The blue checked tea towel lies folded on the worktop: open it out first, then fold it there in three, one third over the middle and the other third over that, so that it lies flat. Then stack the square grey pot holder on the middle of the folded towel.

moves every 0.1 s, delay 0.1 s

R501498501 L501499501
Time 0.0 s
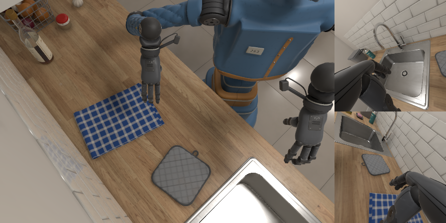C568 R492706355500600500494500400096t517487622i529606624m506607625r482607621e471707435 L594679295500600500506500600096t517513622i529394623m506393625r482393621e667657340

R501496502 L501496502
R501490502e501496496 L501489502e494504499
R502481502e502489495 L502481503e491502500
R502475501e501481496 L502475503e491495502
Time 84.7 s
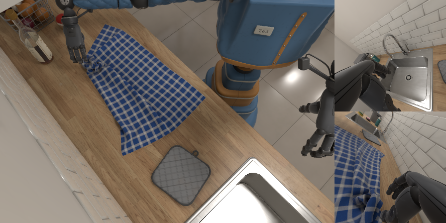C568 R409726406498599487517487402037t517520624i526574625m506574625r485574621e476687450 L594654294500600500506500600096t517513622i529394623m506393625r482393621e657648343

R483501513502501513500
R483501513503501513500i500501500m500501500r500501500
R485501511503500512500
R488501509503500509500
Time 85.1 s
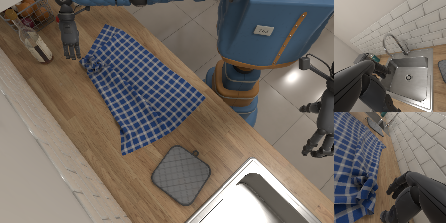C568 R400727412480598490519494402039t517519624i526575625m506575625r485575621e475686451 L594654295500600500506500600096t517513622i529394623m506393625r482393621e657648343

R494499505501500505500
hold
R502498501
hold
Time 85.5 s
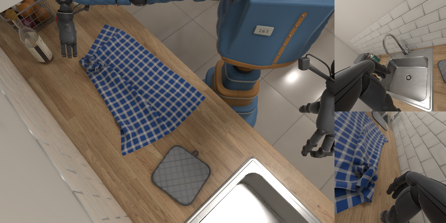C568 R396728414472596492520498402040t517519624i526575625m506575625r485575621e475686451 L594654294500600500506500600096t517513622i529394623m506393625r482393621e657648343

hold
R509496492500503497500t500498500i500501500m500501500r500501500
R517494482499505494500t500497500i500502500m500502500r500502500
R525491472498507491500t500492500i501508500m500508500r499508500
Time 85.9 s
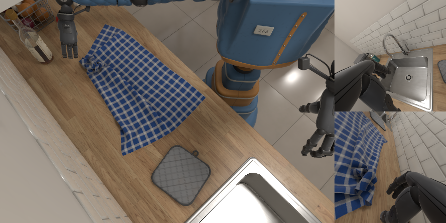C568 R398727411475596493517497401041t517518624i526576625m506576625r485576621e476687452 L594653295500600500506500600096t517513622i529394623m506393625r482393621e657648343

R531490466498509489500t500498500i500502500m500502500r500502500
R534490462498510487500t500494500i501505500m500505500r499506500
R534490462498511487500t500498500i500501500m500502500r500502500
R533492462498512489500t500493500i501507500m500507500r499507500
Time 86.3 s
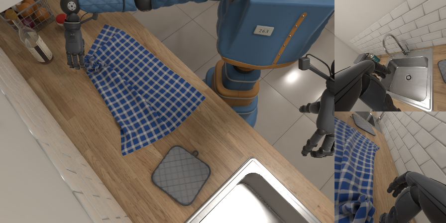C568 R412724396490599493503493400052t517512624i527581625m506581625r484582621e480694452 L594654294500600500506500600096t517513622i529394623m506393625r482393621e657648343

R533495462498514492500t500489500i501511500m500511500r499511500e509514500
R534497463499516495500t500484500i501516500m500515500r499515500
R534499464500518497500t500483499i502516500m500517500r499516500
R533501464500519498500t501486498i501513499m500514500r499510500
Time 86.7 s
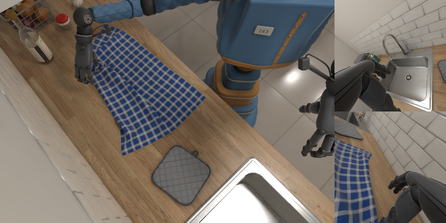C568 R426723379499600493480493402082t516498624i528596625m506596625r483596622e484700452 L594654295500600500506500600096t517513622i529394623m506393625r482393621e657648343

R532502463501518499500m500509499r499508499
R532502463501518499500
R533502464501519499500r500503500
R533502464501519499500
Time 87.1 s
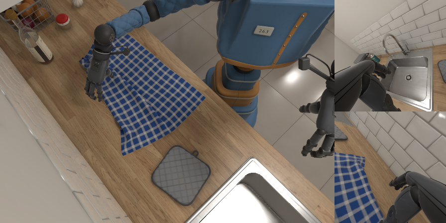C568 R440724363498600496453496412096t517487622i529604624m506607624r482606621e487705449 L594654294500600500506500600096t517513622i529394623m506393625r482393621e657648343

R532502464501518499500
R532504464501518499500e501508466
R532506464501518499500
R533508463500516500500
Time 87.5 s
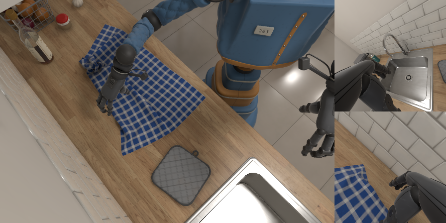C568 R454727346499600499431498428096t517487622i529604624m506607624r482607621e487708438 L594654294500600500506500600096t517513622i529394623m506393625r482393621e657648343

R534510463500514500500
R535513463500512500500
R534514464499511500500
R534515465499510500500
